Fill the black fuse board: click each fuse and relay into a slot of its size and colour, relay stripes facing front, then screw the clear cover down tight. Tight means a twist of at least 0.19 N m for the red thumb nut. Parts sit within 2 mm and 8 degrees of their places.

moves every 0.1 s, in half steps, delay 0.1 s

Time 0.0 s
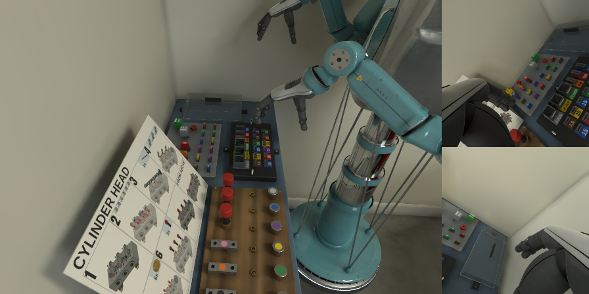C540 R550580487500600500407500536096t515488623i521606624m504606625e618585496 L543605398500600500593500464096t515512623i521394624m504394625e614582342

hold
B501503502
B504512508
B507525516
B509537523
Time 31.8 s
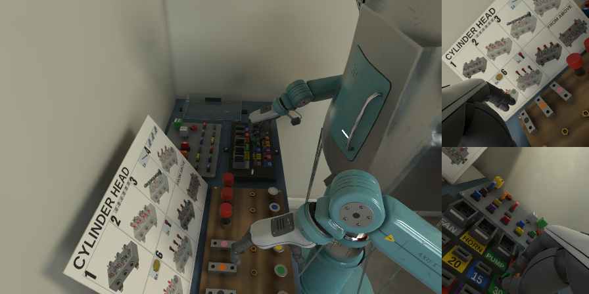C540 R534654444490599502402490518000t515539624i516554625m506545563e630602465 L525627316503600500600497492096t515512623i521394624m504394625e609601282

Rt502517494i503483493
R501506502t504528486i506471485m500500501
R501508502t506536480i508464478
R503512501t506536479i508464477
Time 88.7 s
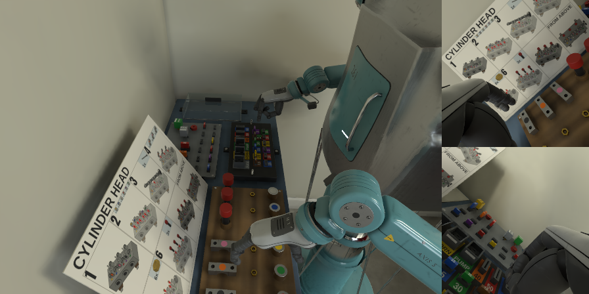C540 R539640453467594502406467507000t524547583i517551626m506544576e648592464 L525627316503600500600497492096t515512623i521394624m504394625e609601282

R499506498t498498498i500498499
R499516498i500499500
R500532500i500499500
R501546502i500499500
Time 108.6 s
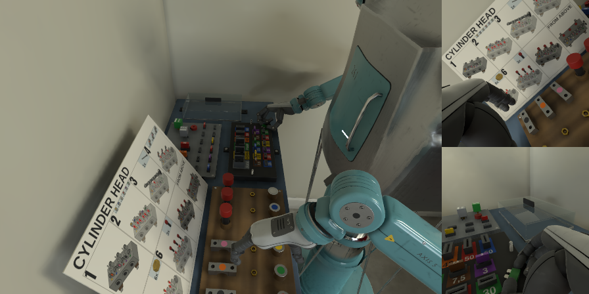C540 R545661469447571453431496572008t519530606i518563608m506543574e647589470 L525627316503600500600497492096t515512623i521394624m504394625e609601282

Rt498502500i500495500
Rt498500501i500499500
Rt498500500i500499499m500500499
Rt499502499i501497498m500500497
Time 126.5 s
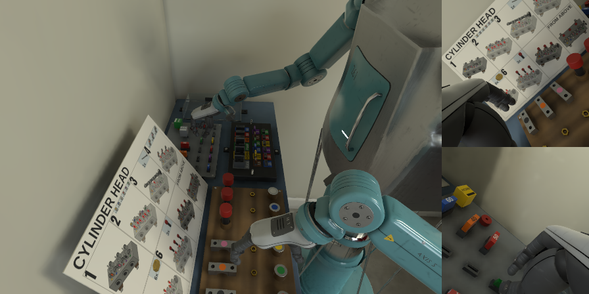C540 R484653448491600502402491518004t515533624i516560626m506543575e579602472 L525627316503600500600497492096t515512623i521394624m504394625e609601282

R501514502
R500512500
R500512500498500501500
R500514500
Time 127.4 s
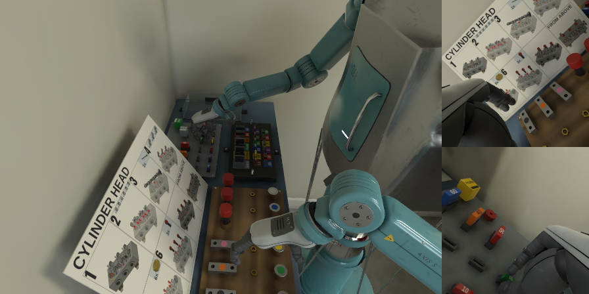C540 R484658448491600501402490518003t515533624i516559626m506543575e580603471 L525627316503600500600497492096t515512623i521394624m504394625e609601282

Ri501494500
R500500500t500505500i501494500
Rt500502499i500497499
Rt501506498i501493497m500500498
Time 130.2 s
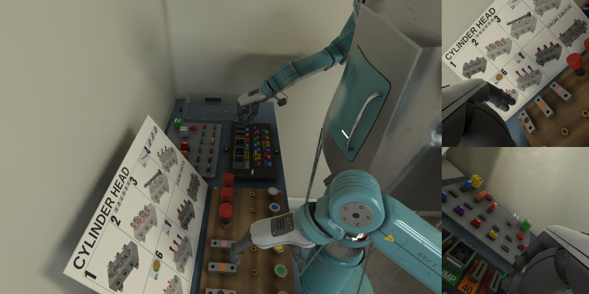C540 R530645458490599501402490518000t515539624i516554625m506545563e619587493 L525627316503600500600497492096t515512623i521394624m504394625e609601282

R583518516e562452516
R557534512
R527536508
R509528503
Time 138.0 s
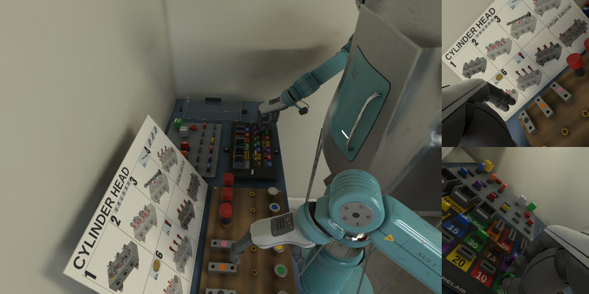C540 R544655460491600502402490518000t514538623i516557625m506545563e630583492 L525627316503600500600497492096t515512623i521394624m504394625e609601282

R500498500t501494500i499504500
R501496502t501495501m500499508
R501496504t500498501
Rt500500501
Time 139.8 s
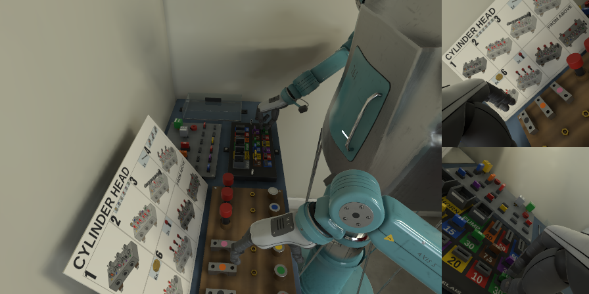C540 R543654461491600501402490518000t515537624i516553626m506543574e630582493 L525627316503600500600497492096t515512623i521394624m504394625e609601282

Rm500500497
Rm500500497
Rt501509497i502491496m500500497
Rm500500497
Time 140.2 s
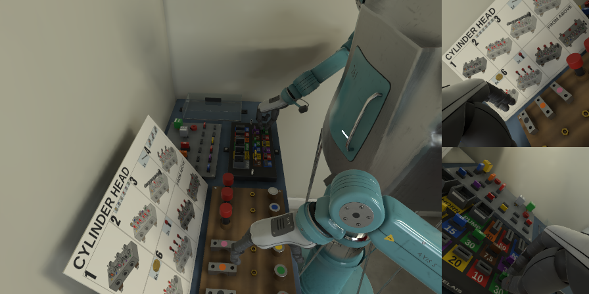C540 R544654461491600501402491518000t515539624i517555625m507543569e630582493 L525627316503600500600497492096t515512623i521394624m504394625e609601282

hold
Rm500500497
Rt502513495i502488495m500500497
R500500500t503525489i504476488m500501498
R503502501t505537479i507465478m500501498
R503504501t505537479i507464477
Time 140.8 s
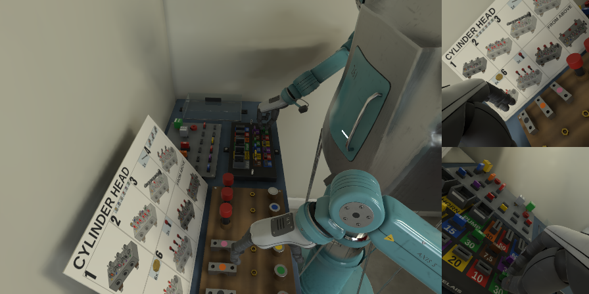C540 R544654461491600502402491518000t515540624i517554625m507544565e630582493 L525627316503600500600497492096t515512623i521394624m504394625e609601282

R504508502m500501498
R503510505t506536479i508464476
R503514505
R506518505
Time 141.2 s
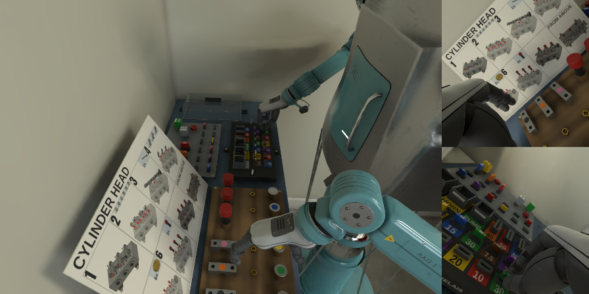C540 R544655461490599501402490518000t515541623i517554625m507545563e631582492 L525627316503600500600497492096t515512623i521394624m504394625e609601282

R506522505
R506526505
R507528507
R507528507
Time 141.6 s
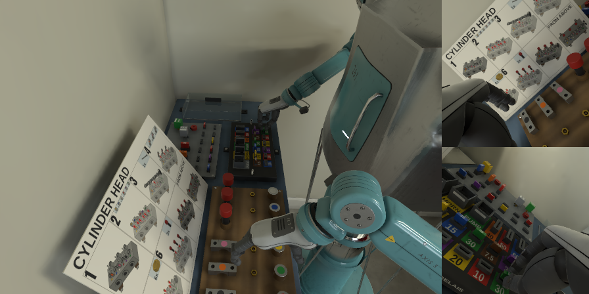C540 R544655461489599501402489518000t515542623i516554625m507545563e631583492 L525627316503600500600497492096t515512623i521394624m504394625e609601282

hold
hold
R505518504t503519492i504480491
R502510503t500499500i500499500
R499506503i500501500
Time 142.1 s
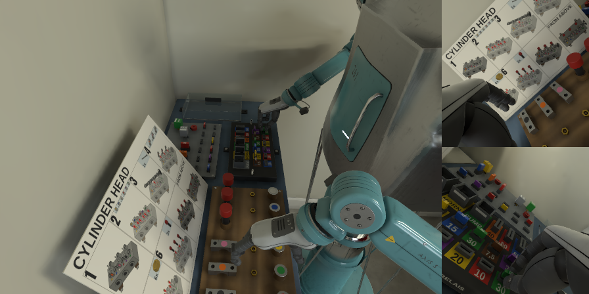C540 R544656461489599501402489518000t514542623i516555625m507545563e631583492 L525627316503600500600497492096t515512623i521394624m504394625e609601282

R498500501t500499500i500501500
R499498498t500499500i500502500
R497496499t500498500i500502500
Rt501497499i500503499
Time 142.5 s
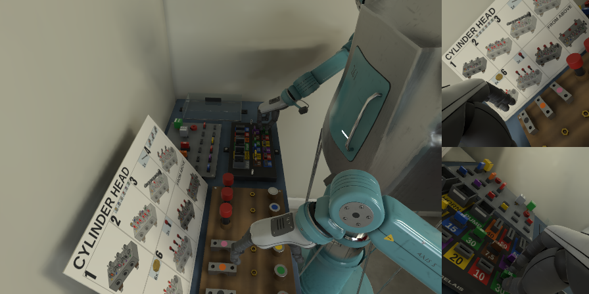C540 R544655461491600502402490518000t514539624i516557626m507545563e631583492 L525627316503600500600497492096t515512623i521394624m504394625e609601282

R500498500502500499500i500502499
R501498497509500499500i500501500
R501498494514500500500t500498500m500500502
R500500493516500499500t500498501i499501500m500501504
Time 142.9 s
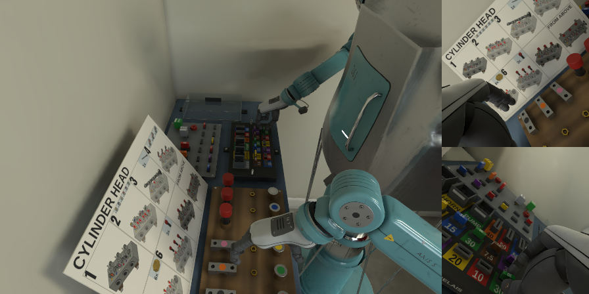C540 R544655461491600504402490518001t515536623i516559625m507545563e630584491 L525627316503600500600497492096t515512623i521394624m504394625e609601282

R500500493518500498500i499501500m500500505
R498500494519500499500m500498508
R499498496517500500500m500497505
Rt500499500m500499504
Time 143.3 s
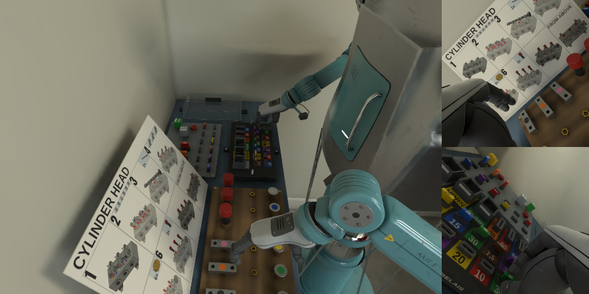C540 R544655460492598517402489516003t515534624i516560625m507545569e630588487 L525627316503600500600497492096t515512623i521394624m504394625e609601282

R500500500504500499500m500500502
hold
Rm499500502
Rt500501500i500498500
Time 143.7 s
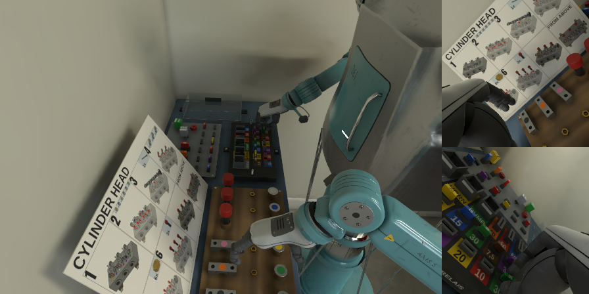C540 R544654460492597522402488516004t515533624i516560625m506543574e630590485 L525627316503600500600497492096t515512623i521394624m504394625e609601282

Rt501503500i501496500
hold
Rt500503500i500496500
Rt500503500i500496500
Ri500496500
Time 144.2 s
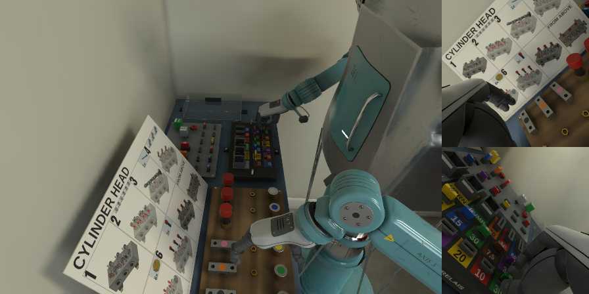C540 R544654460492597522402488516000t515536624i516556625m506543574e630590485 L525627316503600500600497492096t515512623i521394624m504394625e609601282

Rt500503501i500496500
Rt501500500i500497499
R502500499t500505498i501493497m500500498
Rt501510496i502488495m501500497
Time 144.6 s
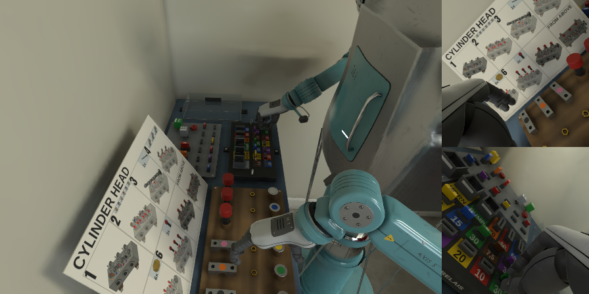C540 R544654460492597522402488516000t515537625i516554626m506543574e630590485 L525627316503600500600497492096t515512623i521394624m504394625e609601282

Rt501512496i502487495
Rm500500497
Rm500500497
Rm500500497
Rm500500497
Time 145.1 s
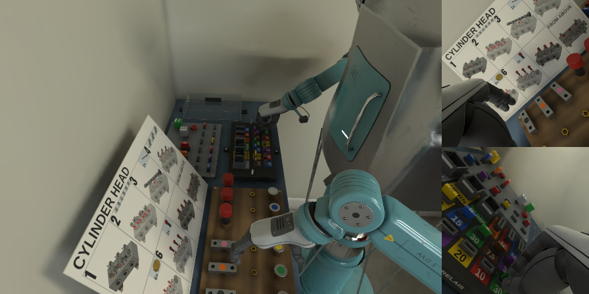C540 R544654460492597522402488516000t515539624i516554625m506543569e630590485 L525627316503600500600497492096t515512623i521394624m504394625e609601282

hold
Rm500500497
Rt502513495i503485494m500500497
R500500500496500501500t503517493i504480491m500500497e493492512
R501498502490500500500t503518493m500501498e495486518
R501498504486500500500i503479491m500501498
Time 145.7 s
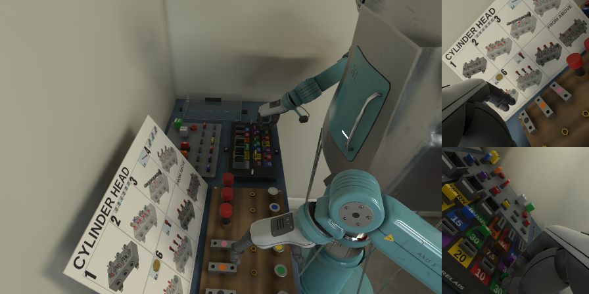C540 R544654460492598520402489516000t515539623i516553625m506544565e630588487 L525627316503600500600497492096t515512623i521394624m504394625e609601282

R501498504484500501500
R502498506484500501500m500501499
R501498504484500501500
R501496504486500500500
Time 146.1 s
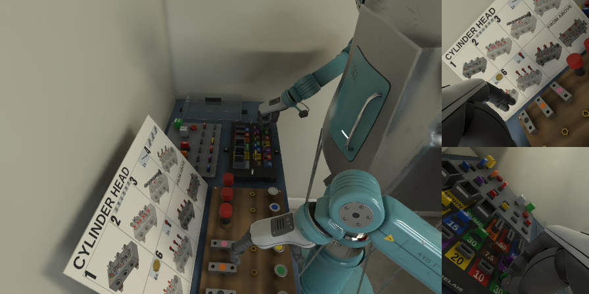C540 R544654460491599510402490517000t516539624i518553626m506545563e630585490 L525627316503600500600497492096t515512623i521394624m504394625e609601282

R501496504488500501500
R499498503491500501500
R501498502494500502500
hold
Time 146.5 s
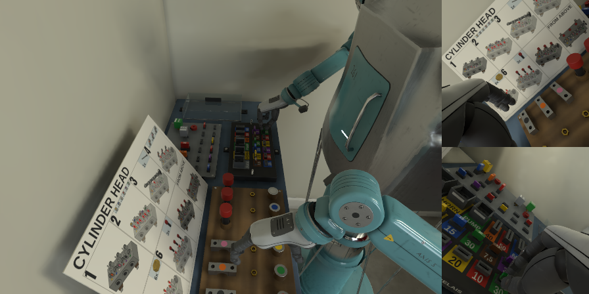C540 R544654461491600500402491518000t516539624i518553626m506545563e630582493 L525627316503600500600497492096t515512623i521394624m504394625e609601282

hold
R501496502t502521491i503477489
R501494502t502523490i503476488
R499494503i504475487
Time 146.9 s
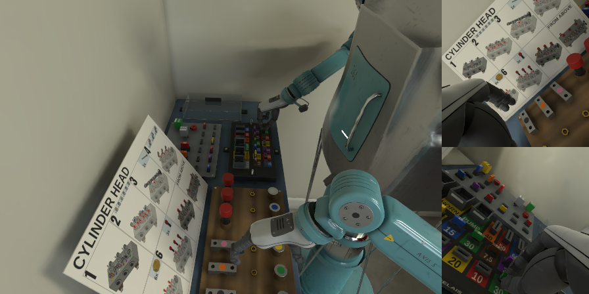C540 R544654461490600500402490518000t516539624i518553626m506545563e631582493 L525627316503600500600497492096t515512623i521394624m504394625e609601282

R501494502t504523490
R501496502i505476488
R501496502t504524489
hold
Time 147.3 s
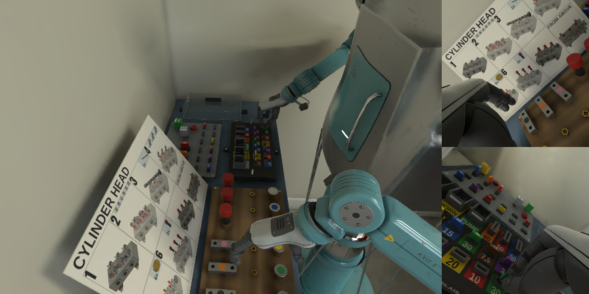C540 R544653461490600499402490518000t515539624i516552625m506545563e631581494 L525627316503600500600497492096t515512623i521394624m504394625e609601282

hold
hold
Rt503519492i504480491
Rt503516494i503483493
Rt503513495i503486494
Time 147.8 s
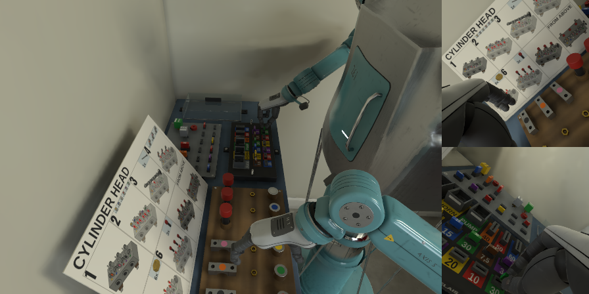C540 R544652461490600500402491518000t515539624i517553626m506545563e631580494 L525627316503600500600497492096t515512623i521394624m504394625e609601282

Rt502512496i502487495
Rt502510497i500488495
Ri500489495
Rt502509497i501490496
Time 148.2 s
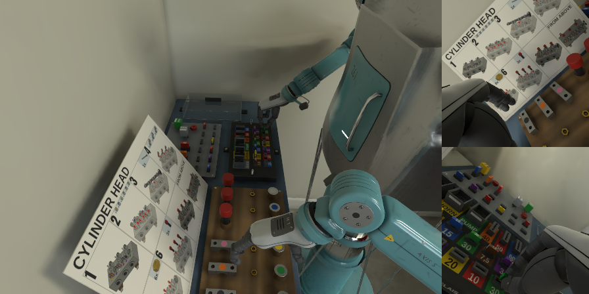C540 R544652461490600500402490518000t516538624i517553626m506545563e631580494 L525627316503600500600497492096t515512623i521394624m504394625e609601282

hold
Rt502509497i501491497
R499500498
R499498498502500499500
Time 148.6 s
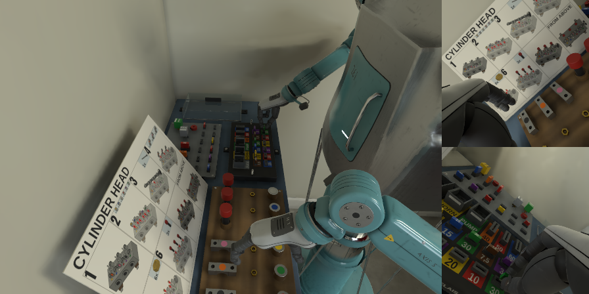C540 R544652461490600500402490518000t516538624i517554626m506545563e630581494 L525627316503600500600497492096t515512623i521394624m504394625e609601282

R499498498t502508497
R501498497502498499500
hold
R499500498502500499500
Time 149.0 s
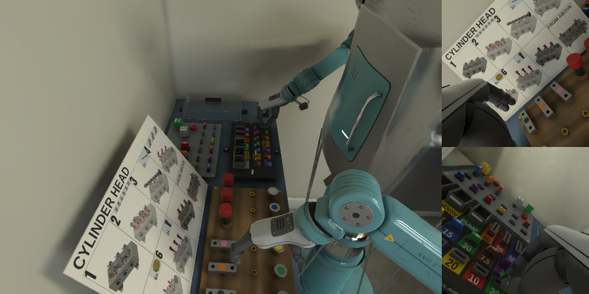C540 R544652461491600501402491517000t516538624i517553626m506545563e630581494 L525627316503600500600497492096t515512623i521394624m504394625e609601282

hold
hold
R500502500t502510497i501490496
R500506500501502502500t502513496i501487495
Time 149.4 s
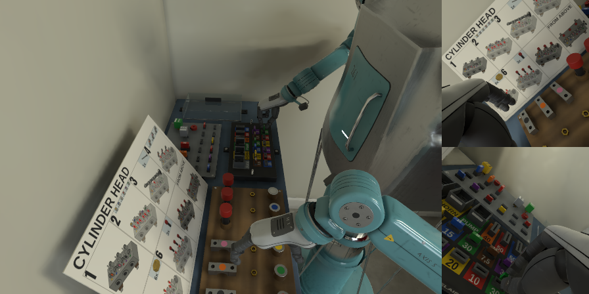C540 R544652461491600501402491518000t516538624i517553626m506545563e630581494 L525627316503600500600497492096t515512623i521394624m504394625e609601282

R500508500
R500510500
Rt502513495i502486494
hold
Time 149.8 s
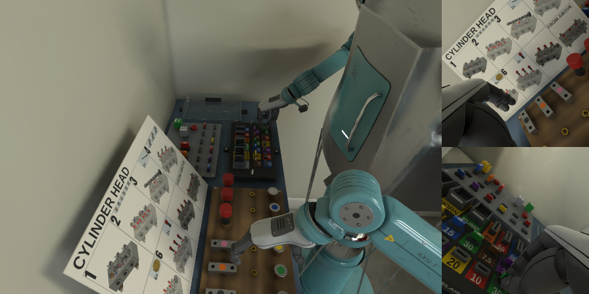C540 R543654461490600502402490518000t516539624i516553626m506545563e630583492 L525627316503600500600497492096t515512623i521394624m504394625e609601282

hold
R503506501t503522490i504477489m500500501
R503508501t505534482i508466480
R503512501t505536480i508463477
